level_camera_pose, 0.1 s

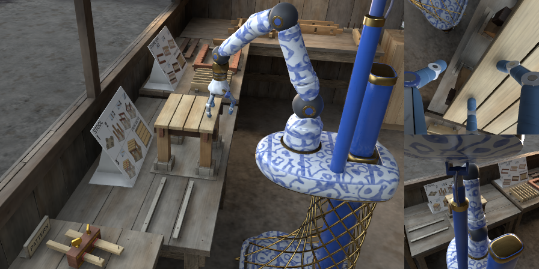R 88 816 1526, -1 100 1, -99 -1 16, 93, tips 0 -55 147, 47 28 147, -47 27 147. Base. Camera 1816, 1 53 85, 100 -3 0
R522704631499600501401499516093t500500500i500500500m500500500 B500500500

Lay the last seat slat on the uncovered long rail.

R523698631500600501401500516101t500497500i504502501m496502500
